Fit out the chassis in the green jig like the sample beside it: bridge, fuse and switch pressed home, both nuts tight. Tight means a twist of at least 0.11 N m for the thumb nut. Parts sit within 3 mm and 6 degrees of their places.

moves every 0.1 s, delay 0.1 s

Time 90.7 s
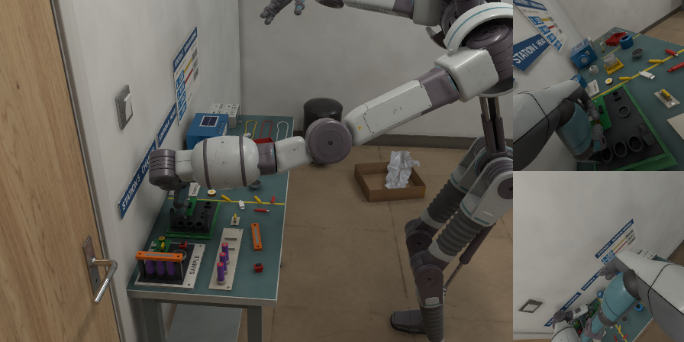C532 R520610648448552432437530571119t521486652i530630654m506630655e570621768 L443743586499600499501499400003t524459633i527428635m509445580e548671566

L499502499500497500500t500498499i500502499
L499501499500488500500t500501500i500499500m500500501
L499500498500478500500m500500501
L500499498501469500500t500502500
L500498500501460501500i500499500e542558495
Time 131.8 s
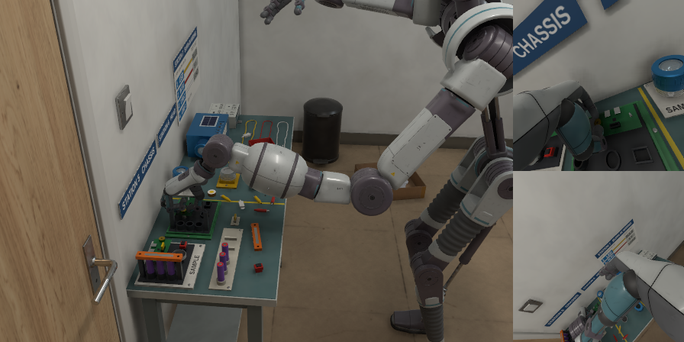C532 R519610648448552432437530571119t521486652i530630654m506630655e570621767 L444744584500600500599500517004t524460634i526424636m508446592e580713569

Lt501494496i501507496m500499499
Lt502486492i503513492m500500496
L500500500500501500500t503480490i504517490
L499500500500503500500m500500496
L499500500500507500500i501518490m500500496
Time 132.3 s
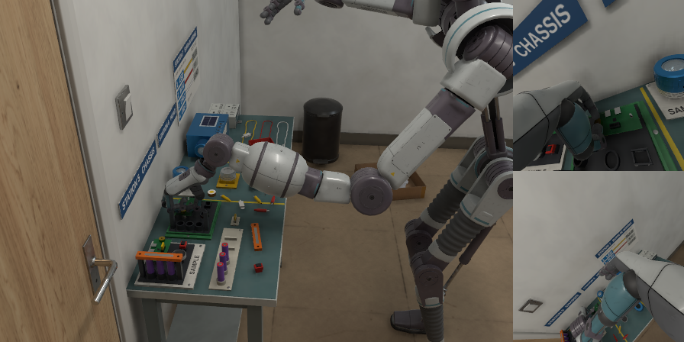C532 R519610648448552432437530571119t521486652i530630654m506630655e570621767 L444744584500600499598501518002t525458633i529427635m508446589e581713569

L499501500500513500500t501481490m500500496
L499501500500519500500m500500496
L499502500500524499500t502480490m500500496
L499502500500527499500
L499502500501527499500m500500496
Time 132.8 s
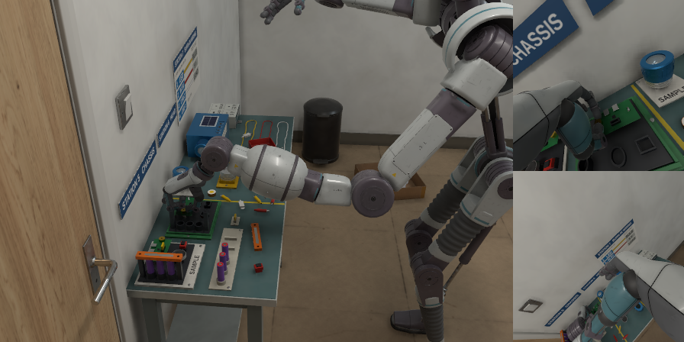C532 R519610648448552432437530571119t521486652i530630654m506630655e570621768 L444744584499600499600501498001t526458633i531427635m508446584e580711563

L499502500501524500500t500486493i499515492m500500498
L499502501501515500500t499495498i499505498m500500501
Lt499500500i501500500
Lt499501500i501499500
L500502500500498500500t499501500
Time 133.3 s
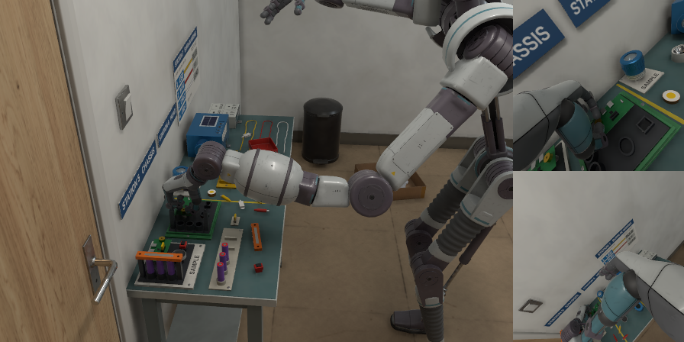C532 R520610648448552432437530571119t521486652i530630654m506630655e570621768 L444743584499600499593500463001t528458633i531427636m508446582e577707557

L501501500500485500500t500502500i500499500
L501500500500470500500t500504500i500497500
L502500500500461500500t499508501i499492500m500500503
L501499500500461500500t497500500i495499500m500500511
L501499501499474500500t497499500i495505500
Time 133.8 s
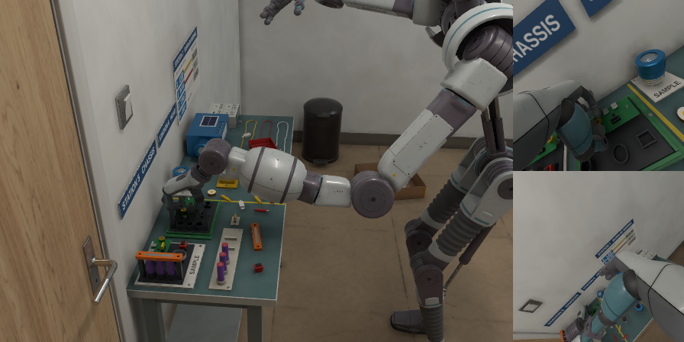C532 R519610648448552432437530571119t521486652i530630654m506630655e570621767 L444744584500600500600500496009t527463633i532422636m508446583e580711563

L500500501t498499500i497505500
Li500505500
Lt500496498i500503498
Lt501488495i502510495m500500497
L500500500500501500500t502482492i503515491m500501496
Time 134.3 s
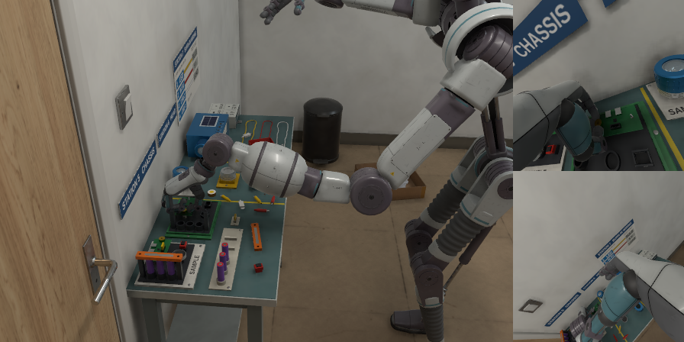C532 R519610648448552432437530571119t521486652i530630654m506630655e570621768 L444744584500600499598500519006t524462633i527427635m508446593e580713569

L500500500500503500500t501488495i502511494m500500496
L500500500500506500500t501487495i502513494m500500496
L500501500500513500500t502486494m500500496
L499501501500520500500t502485494i503515493m500500496
L499502501500525500500t501484493i503516492m500500496
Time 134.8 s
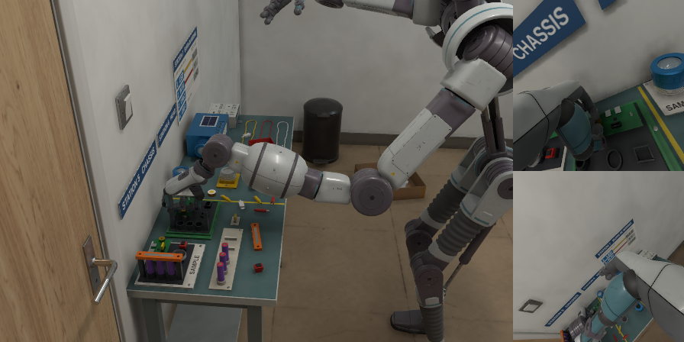C532 R519610648448552432437530571119t521486652i530630654m506630655e570621768 L444743584500600499599500513002t524459633i527428635m509446587e580712566

L499503501501527500500i503516491m500500496
L499503502501526500500t500484492i504517490m500499497
L500503502501523500500
L500503502500515500500t499483491i504518489m500499498
hold
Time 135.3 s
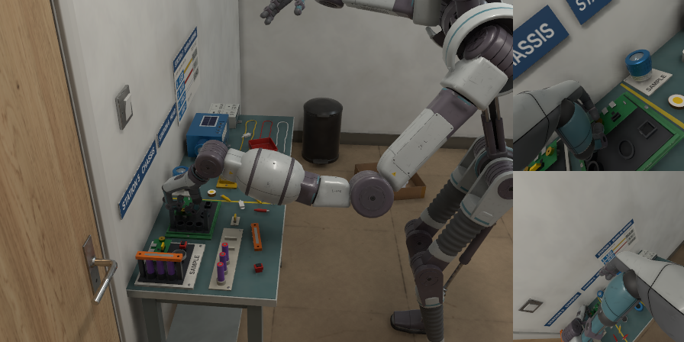C532 R519610648448552432437530571119t521486652i530630654m506630655e570621768 L443743583499600499595501468001t527458633i527428636m509445581e578707557

L501503502
L501503502501501499500t498482491i504520488
hold
hold
hold
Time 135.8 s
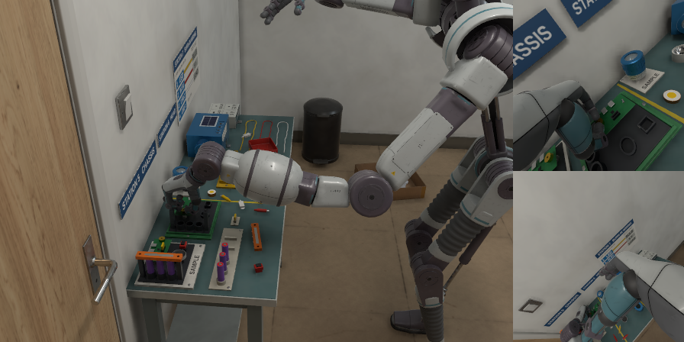C532 R519610648448552432437530571119t521486652i530630654m506630655e570621768 L443743583499600499593500463001t528458633i527428636m509445580e577706557

Lt499490496i502511495
Lt500501500i500501500
Li500499500
L501503502499498500500t500501500
L501502501499484500500t500501500i499499500
L502500501500469500500t500502500i499499500
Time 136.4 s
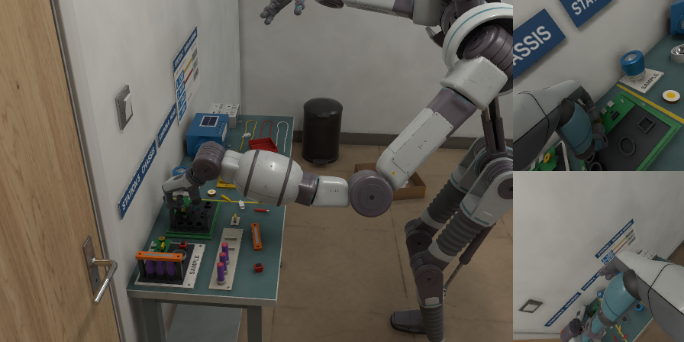C532 R519610648448552432437530571119t521486652i530630654m506630655e570621768 L443743584499600499593500464003t527459633i527426636m509445580e577707557

L502500501500461500500t500506500i499495500m500500501
L501500500500461500500t497497499i500503498m500501513
L500500500499474501500t498487496i502512495m500501510
Lt500479492i504519491m500500503
Lt502483493m500500496
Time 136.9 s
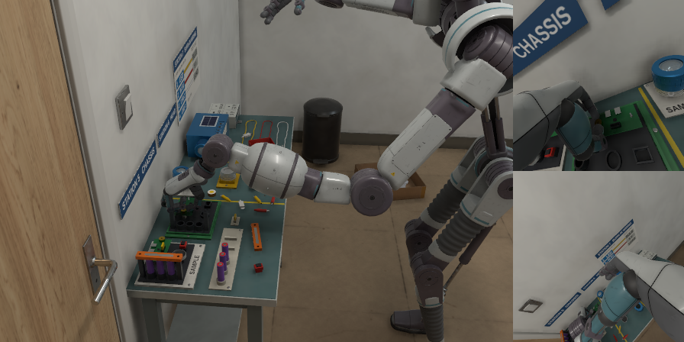C532 R519610648448552432437530571119t521486652i530630654m506630655e570621767 L444743584500600500599500517002t525459633i527427635m509446589e580713567

Lt501485493i502514492
Lt500484493i499515492m500500496
L500503501500501499500t500484492m500500496
L500503500500503499500i502516491
L499503499500506500500t502483491m500499497
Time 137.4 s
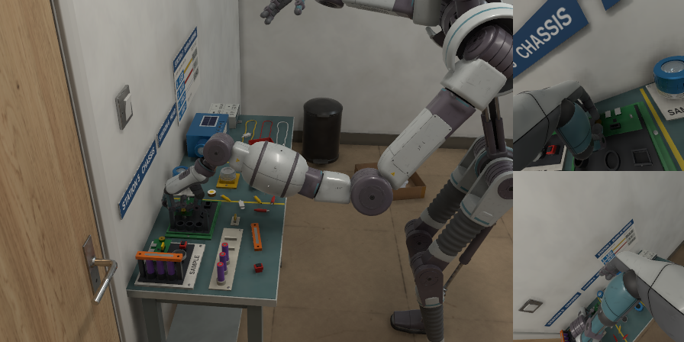C532 R520610648448552432437530571119t521486652i530630654m506630655e570621768 L444743584499600499598501518002t524458633i527427635m509446583e580713568

L499503499500513500500
L499504500500519500500t502482490i503517490
L499504500500525499500
L499504501500527499500
L499504500500527499500t500481490i496518489m500500499
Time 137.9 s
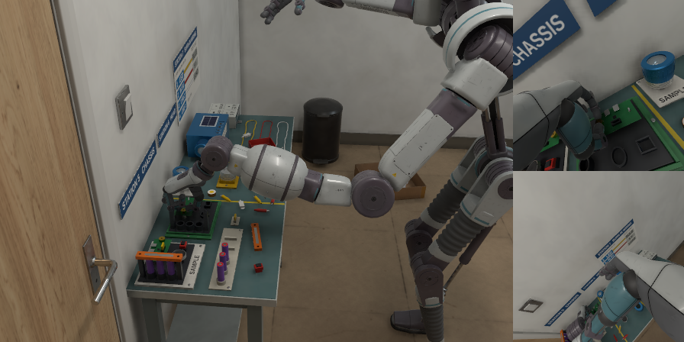C532 R520610648448552432437530571119t521486652i530630654m506630655e570621767 L444743584499600499600501493001t527458633i534428636m509445580e580711562

L499504500501523500500
L499504499501515500500
hold
hold
L499504498t502481490i498518488m500499499
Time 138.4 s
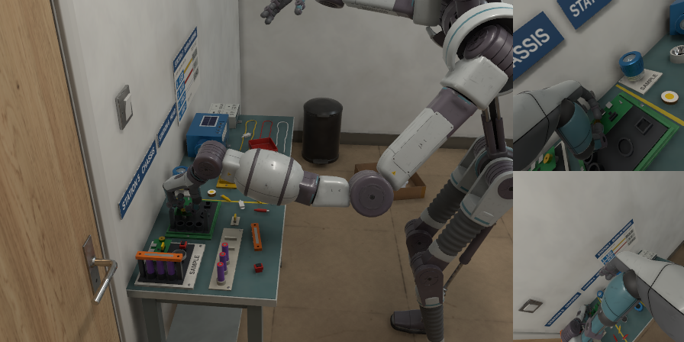C532 R520610648448552432437530571119t521486652i530630654m506630655e570621768 L444743585499600499593501463001t526458633i532428636m509445579e577706556

hold
Lt501490495i498511494
Lt501500500i501501500m500501501
Li502500500
L499503497t501501500i502499500
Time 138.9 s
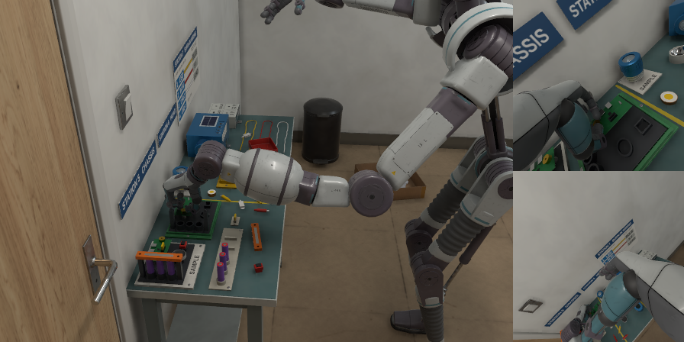C532 R520610648448552432437530571119t521486652i530630654m506630655e570621768 L444743585499600499593500462002t526458633i530428636m509444579e577706556

L500502498500491500500i501498500
L500501498500476500500t499502500i500498500
L501500499500464500500t499506500i499493500m500500503
L502500500500459500500t498509501i497490500m500501507
L501500501499467500500t498500500i495504500m500501513
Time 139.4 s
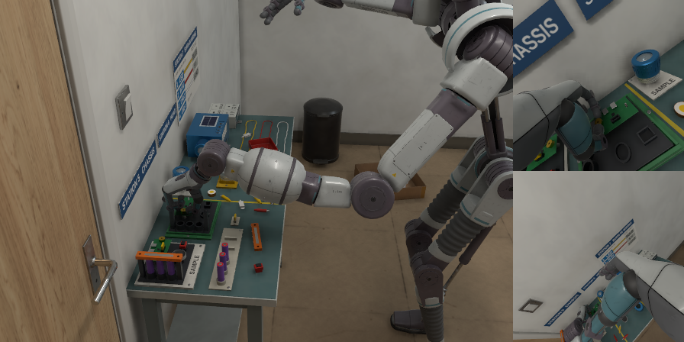C532 R519610648448552432437530571119t521486652i530630654m506630655e570621767 L444744583500600500599500489006t526461633i532424636m509445580e579710560

L500500501499482500500t498500500i495505500
Lt499500500
Li500504500
L501501500499501500500i501505500
Li500506500
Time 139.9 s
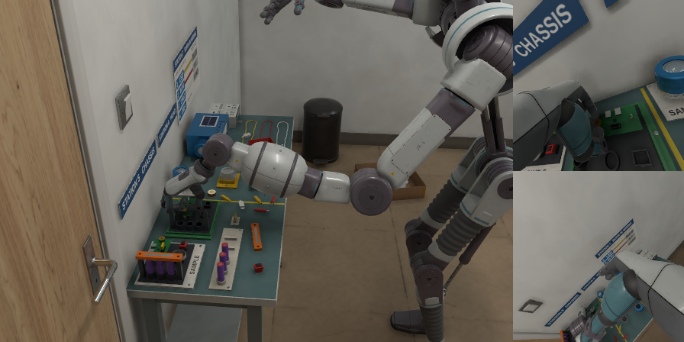C532 R519610648448552432437530571119t521486652i530630654m506630655e570621768 L444744584500600500598500519009t524465633i527426636m509446593e580712567

L500501500500502500500t500495499i500503498m500500499
L500501500500504500500t501488495i502509493m500500497
L500501500500509500500t502481492i503515489m500501496
L500500501500516500500t502483492i503516490m500500496
L500500501500523500500t502482492i504518490m500500496
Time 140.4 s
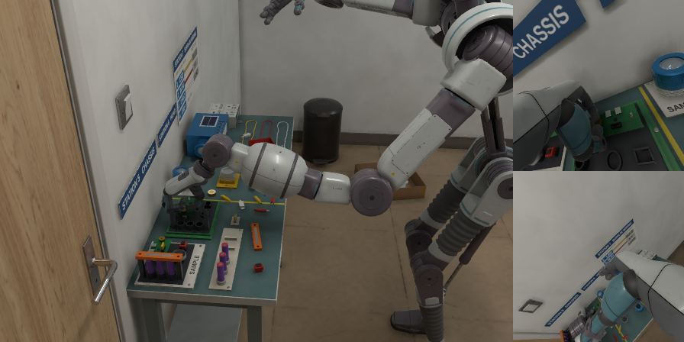C532 R519610648448552432437530571119t521486652i530630654m506630655e570621767 L444744584500600499599500513003t524461632i527429634m509446590e580712566

L500501501500526500500m500500496
L500502502501527500500i502519489m500500496
L500502501501526500500m500500496
L500502501501520500500
Lm500500496
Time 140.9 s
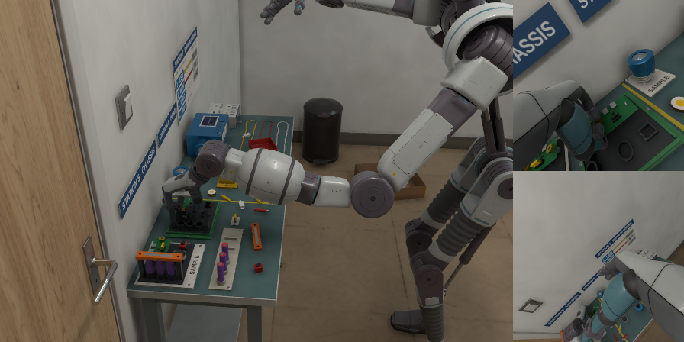C532 R519610648448552432437530571119t521486652i530630654m506630655e570621768 L443743583499600498596500471001t527459632i527429636m509446584e578707557

hold
L502503502500501499500
Lt498484492i504520488m500499498
hold
Lt498488494i503515491
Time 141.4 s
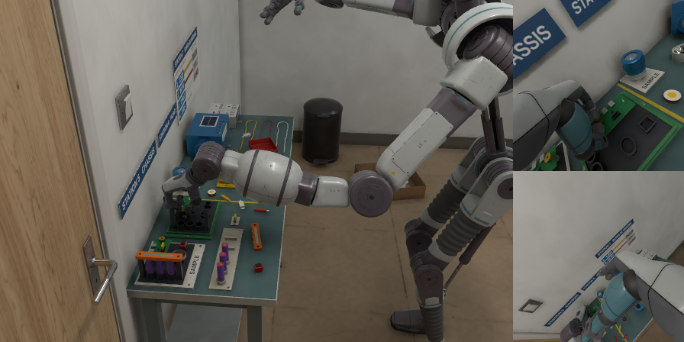C532 R519610648448552432437530571119t521486652i530630654m506630655e570621768 L443743583499600499593500463002t527459632i527429636m509446580e577706556

Lt499496498i501506497m500500501
Lt501500500i501500500m500501501
Lt500501500i500499500
hold
Lt501502500i500499500
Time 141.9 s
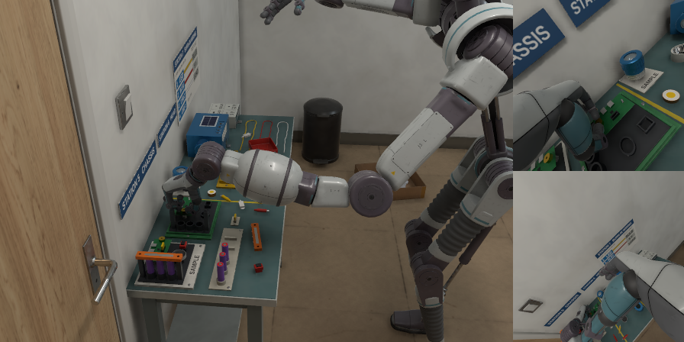C532 R519610648448552432437530571119t521486652i530630654m506630655e570621768 L443744584500600499593500463003t527460632i527427636m509446580e577706556

L500501500t501504500i500498499
Lt500509502i500492499m500500504
Lt498507501i499490499m500500507
L500500500t497503501i499494500m500500508
L500499500t497499500m500500508
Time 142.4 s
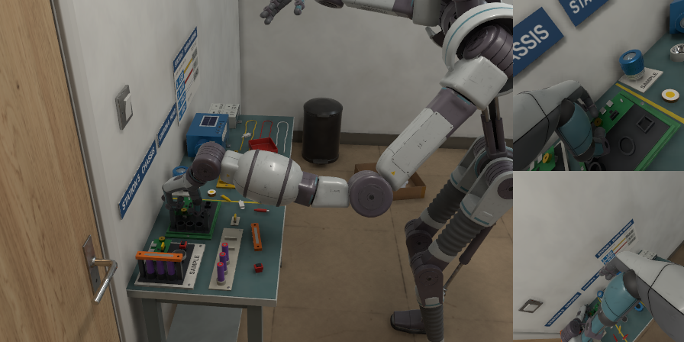C532 R519610648448552432437530571119t521486652i530630654m506630655e570621768 L444744584500600499593500462014t527467633i527419635m509446584e577706556

L500492500i500501500
L502484502500501500500t499500500i499499500m500499504
L511479510500505500500i500499500
L522480522500511500500i500499500
L528485535500514500500
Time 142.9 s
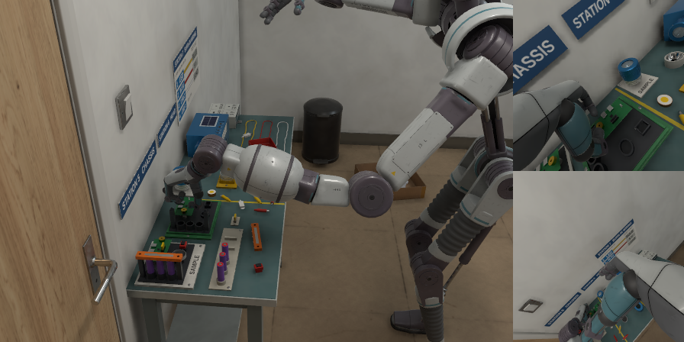C532 R519610648448552432437530571119t521486652i530630654m506630655e570621768 L446738587499600499591500458015t524467634i526417635m509445593e577706555

L528488545500516500500
L527494552500516499500
L525496554500516499500e501507517
L523497555501515499500
L522497555501515499500
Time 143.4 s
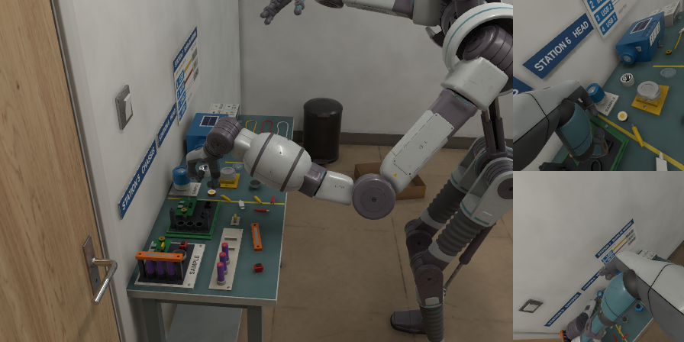C532 R519610648448552432437530571119t521486652i530630654m506630655e570621768 L458733607499600498578500438016t524467634i526416635m509445593e580709557

L521498554500515499500
L520499555500515499500
L519501555500514499500
L519502555501514499500
L518503555501514500500
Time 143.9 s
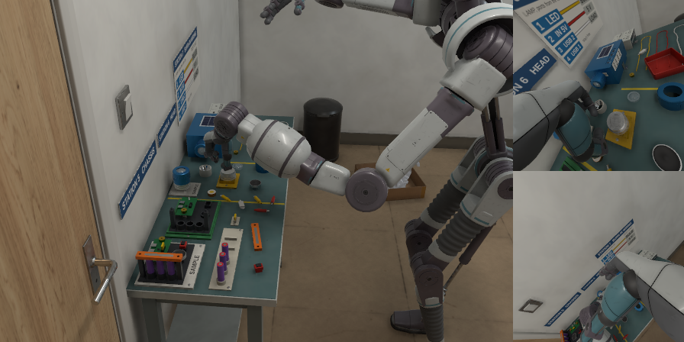C532 R519610648448552432437530571119t521486652i530630654m506630655e570621767 L469733638499600498558499419016t524467634i526416635m509445593e578711568

L517503556501515500500e488492515
L516503556500515500500e484487513
L515503555500515500500e480482511
L514507556501515499500e482485520
L511508554501516499500
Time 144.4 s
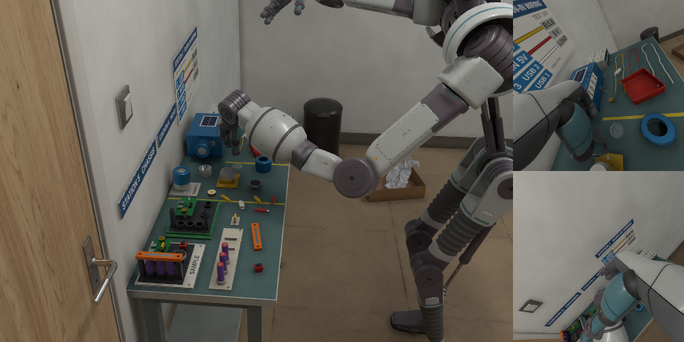C532 R519610648448552432437530571119t521486652i530630654m506630655e570620768 L477735666499600498535499406016t524467634i526416635m509445593e572706576

L508511551501516500500
L503511545501515500500
L498512532500512500500
L494510518500508500500
L495507506
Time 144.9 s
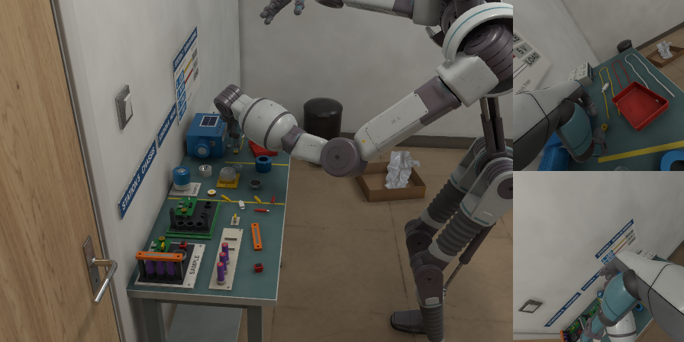C532 R519610648448552432437530572119t521486652i530630654m506630655e570620767 L479740687500600499512499401016t524467634i526416635m509445593e565700592

L498503501501501500500
hold
hold
hold
L500512501
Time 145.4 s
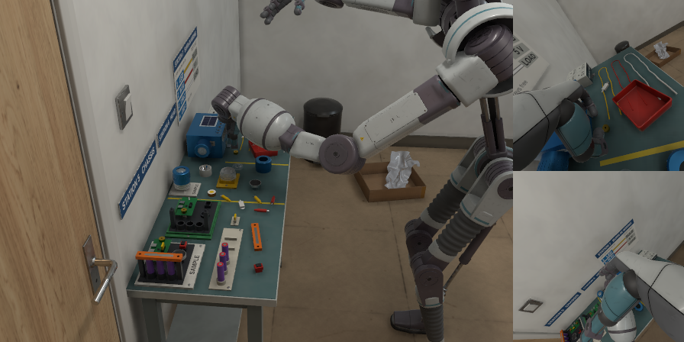C532 R519610648448552432437530571119t521486652i530630654m506630655e570621767 L478741689500600499509500400016t524467634i526416635m509445593e564699595

L500523501
L500527501
L499519501500501501500
L500513501
L501510500
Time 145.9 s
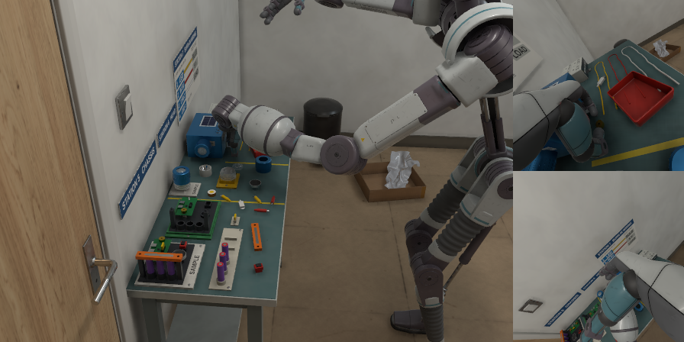C532 R519610648448552432437530571119t521486652i530630654m506630655e570621768 L478751689499600499508499400016t524467634i526416635m509445593e565700597

L500507500
L499505500
L500504500
hold
L500503499t500498500i499501501
Lt500495500i500504501
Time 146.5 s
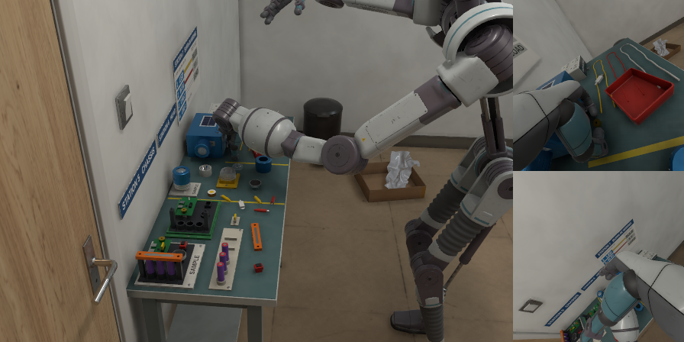C532 R520610648448552432437530571119t521486652i530630654m506630655e570621768 L478753690499600500508500400015t524467633i526417634m509445593e566701597

hold
Li500504501
Li500504501
Lt500499500i500504501
Lt500498500i500504501
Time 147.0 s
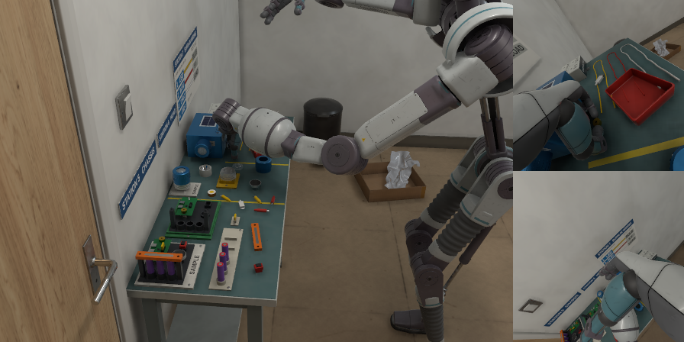C532 R520610648448552432437530571119t521486652i530630654m506630655e570621768 L478753690499600500508500400009t524462633i526421635m509445593e566701597

Lt500497500i500504501
Lt500496500i500504501
Lt500500499i500500501
Lt500499498i500501499m500500499
Lt501497498i501503499m500501496
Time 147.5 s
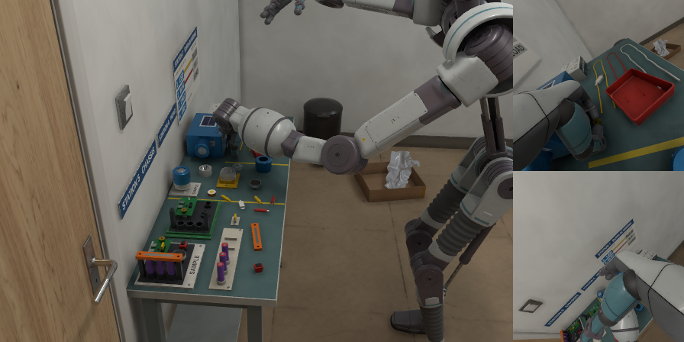C532 R520610648448552432437530571119t521486652i530630654m506630655e570621768 L478753690499600500508500400004t524460634i527426635m509445593e566701597

hold
Lm500500496
Lt500496499i500503499m500500496
Lm500500496
Lm500500496
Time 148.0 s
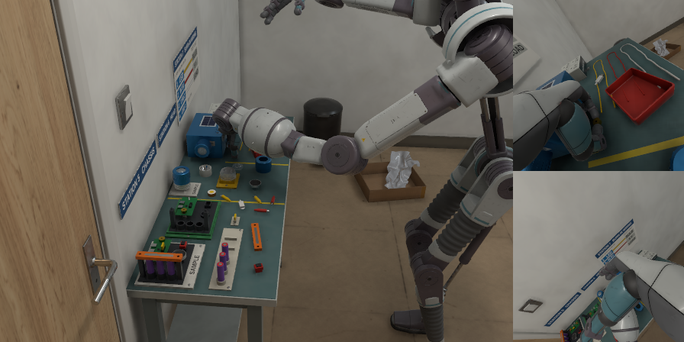C532 R519610648448552432437530571119t521486652i530630654m506630655e570621768 L478753690499600500508500400003t524460633i527427634m509446587e566701597

Lm500500496
L500501499
L500497499t501497499m500500496
L500493499
L501488499500499500500
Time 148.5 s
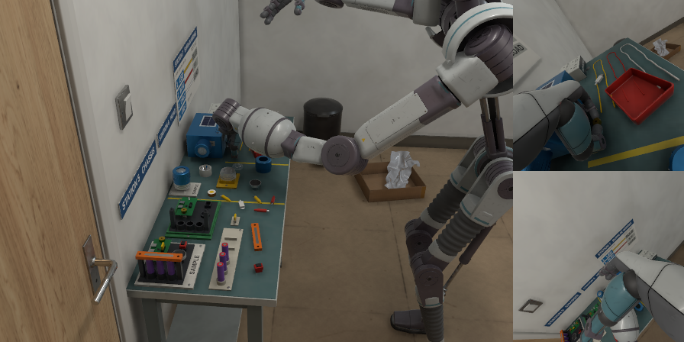C532 R519610648448552432437530571119t521486652i530630654m506630655e570621768 L478753689499600499508500400003t524459633i527427634m509446581e566701597

L503482495500496500500t501496499i501504499m500498499
L506475488500492500500
L504470476500488500500
L500471463501483500500
L492474452501480500500e508507456
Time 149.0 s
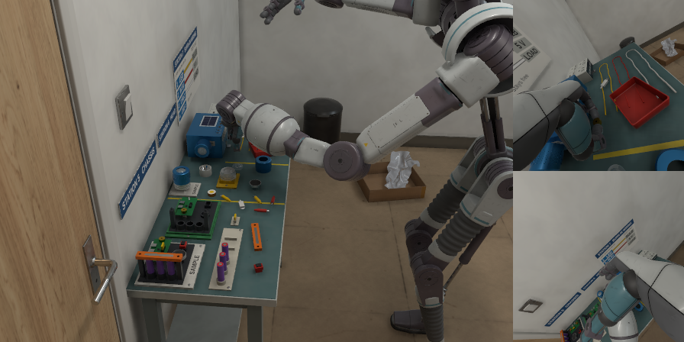C532 R519610648448552432437530571119t521486652i530630654m506630655e570621768 L480742685499600499518499402004t524459633i527427635m509444579e567703590

L488480446501480500500e508504454
L484484444501480500500
L483489444501480500500
L482492445501480500500
L480492444501481500500
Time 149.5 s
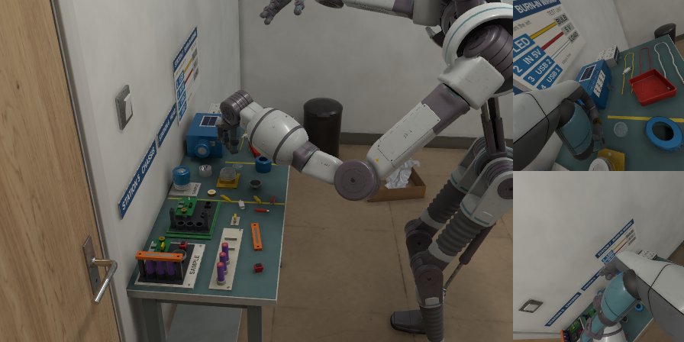C532 R519610648448552432437530571119t521486652i530630654m506630655e570621768 L474732658498600501551502414004t524459633i527427635m509444579e572706569

L478495444500481500500
L477498444500481501500
L476499446500480501500
L475501446500480501500
L474503447500480501500
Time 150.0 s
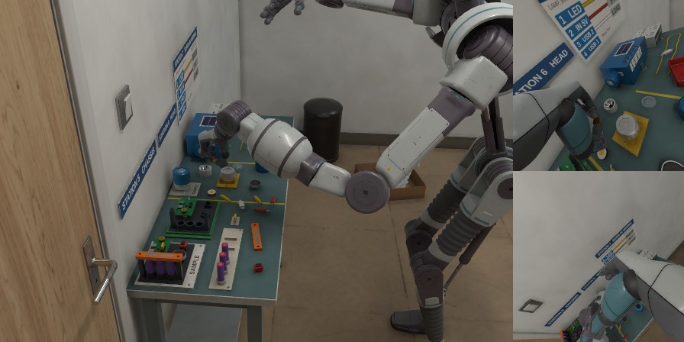C532 R519610648448552432437530571119t521486652i530630654m506630655e570621768 L463730630497600502577503436004t524459633i527427635m509444579e577706557

L472506449500480501500
L471508454500480501500
L470511462499481502500
L476515474499485502500
L484517488499491501500
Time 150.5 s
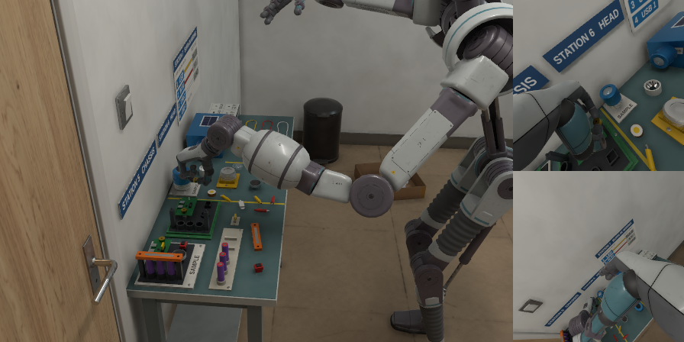C532 R519610648448552432437530571119t521486652i530630654m506630655e570621768 L450732606496600501594505466004t524459633i527427635m509444579e577705553

L493514497
L497507502499499501500
L500502501
hold
hold
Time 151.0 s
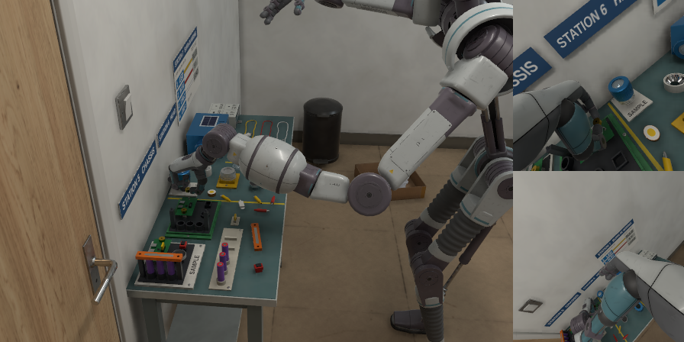C532 R519610648448552432437530571119t521486652i530630654m506630655e570621768 L445738602494600500596505474004t524459633i527427635m509444579e577706555

L500505501
L501509501
L501511501
L500508500
L500506500
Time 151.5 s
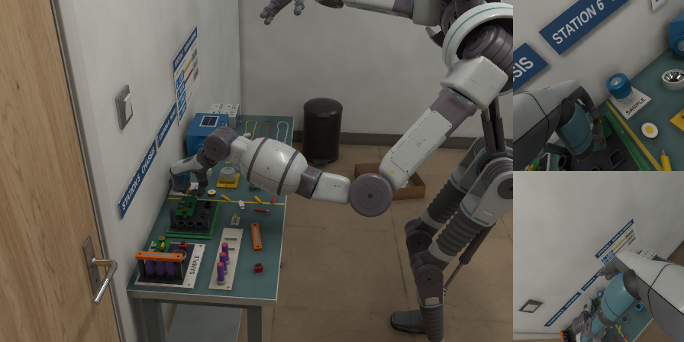C532 R519610648448552432437530571119t521486652i530630654m506630655e570621768 L446740602494600500596505474004t524459633i527427635m509444579e578707555

L500506500
L500505500
L500504500
hold
L500501500
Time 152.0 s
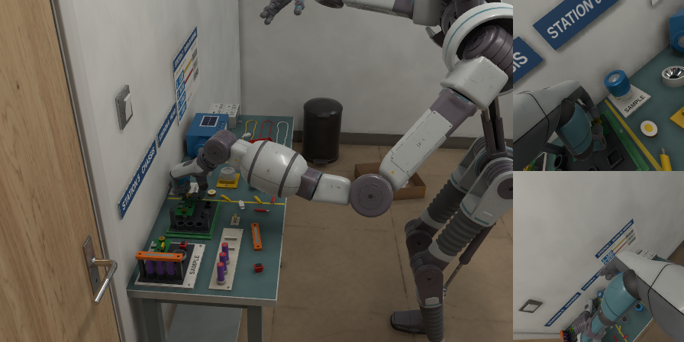C532 R519610648448552432437530571119t521486652i530630654m506630655e570621768 L445743602494600500596505474004t524459633i527427635m509444579e578707556

hold
hold
L500502500
L500503500t501498499
L500503500t500499500i500501500
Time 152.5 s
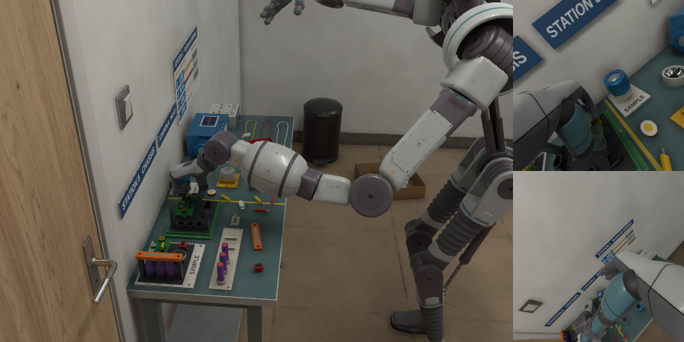C532 R519610648448552432437530571119t521486652i530630654m506630655e570621768 L445743602494600500596505474004t524459633i527427635m509444579e578707556

Lt500501500i500499500
hold
Lt500501500i500499500
Lt500501500i500499500
Lt500503500i499497500
Lt500506500i499493500m500501504
Lt500504500i499494500m500502508
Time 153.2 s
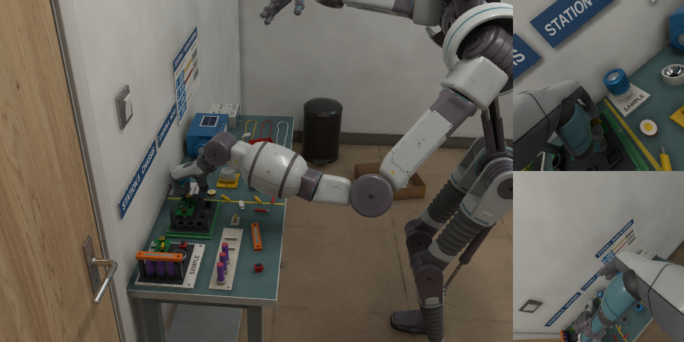C532 R519610648448552432437530571119t521486652i530630654m506630655e570621768 L445744602494600500596505474007t524462633i527424635m509444579e579708556

Lm500502509
Lm500501508
Lm500500506
hold
hold
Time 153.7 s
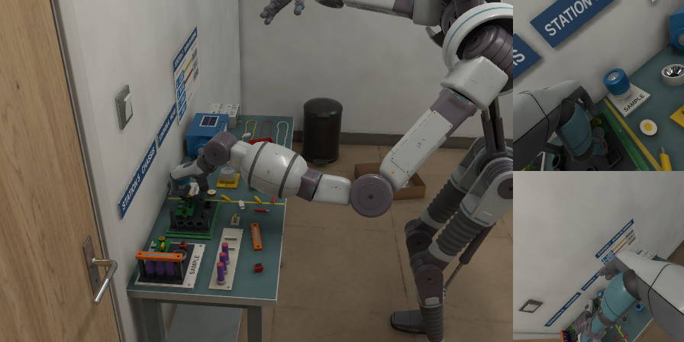C532 R519610648448552432437530571119t521486652i530630654m506630655e570621768 L445744602494600500596505474013t524465633i526418635m509446591e579708556

L501497500500484499500
L501494500500467498500
L502495502500453498500
L501497502500447498500t500498500i500502500m500500501e492505549
L501499502500449498500t500495500i500505500e484494538
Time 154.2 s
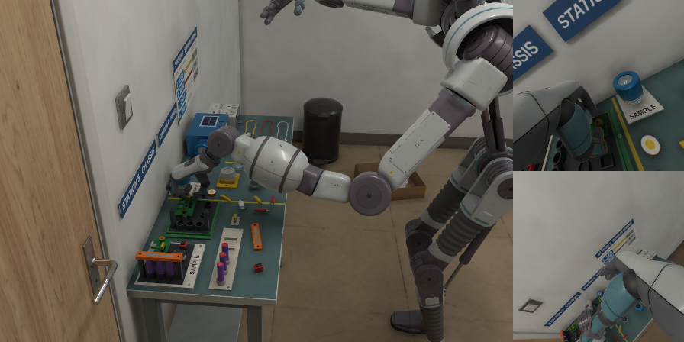C532 R519610648448552432437530571119t521486652i530630654m506630655e570621767 L446743602497600499599503511013t524465633i526418635m509446592e579711565

L501499500499457498500e478483520
L501500498499473499500i500505500e483485507
Li500505500
L500500499t500499500i500505500
L500499501499503500500t500503500i500505500
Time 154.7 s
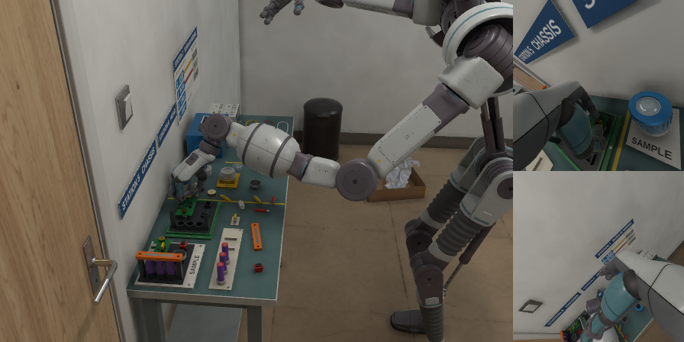C532 R519610648448552432437530571119t521486652i530630654m506630655e570620768 L446743602499600500576501565005t524461633i526425636m509446593e572707575

L499500501499518500500t500501500i500501500e506505488
L499501500500534499500t501497499i501503498m500500498
L499502499500547499500m500500497
L499500499501553500500t501496499i501505498m500501496
L499501500501553500500t500497499m500500496
